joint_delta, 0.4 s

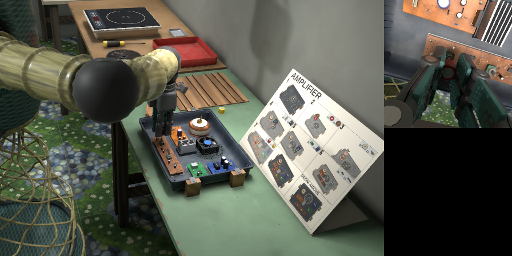R joints 112 54 59 129 92 72 -119, 559 -204 76, -1 1 -100, 17 -98 -1, 18. Torso joints 604. Base. Camera 365 -1292 822, 22 80 -55, 98 -21 8

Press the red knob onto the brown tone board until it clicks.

R494499493498488495501483 B500500500
